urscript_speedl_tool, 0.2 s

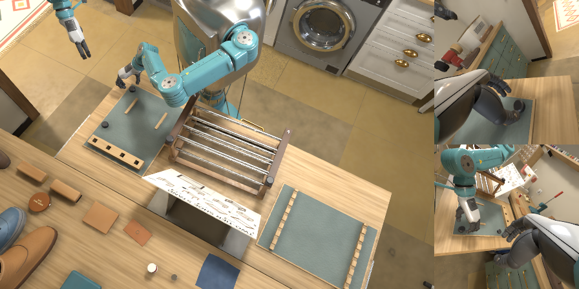R -485 1022 897, 1 100 0, 38 -1 -92, 42, tips 15 19 124, 24 76 125, 6 75 125. L -334 1206 872, 0 100 0, 95 0 30, 45, tips 15 -17 124, 24 -77 125, 7 -77 125. Base. Camera 1271, 5 90 43, 100 -5 0

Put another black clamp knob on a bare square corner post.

speedl(in_tool([0.000, 0.000, 0.000, 0.00, 0.00, 0.00]), a=5) # right
rq_move(144) # right
set_thumb([0.000, 0.000, 0.000]) # right
set_index([0.000, 0.000, 0.000]) # right
set_middle([0.000, 0.000, 0.000]) # right
speedl(in_tool([0.000, 0.000, 0.076, 0.00, 0.00, 0.00]), a=5) # left
rq_move(134) # left
set_thumb([0.000, 0.000, 0.000]) # left
set_index([0.000, 0.000, 0.000]) # left
set_middle([0.000, 0.000, 0.000]) # left
set_base([0.000, 0.000, 0.00])
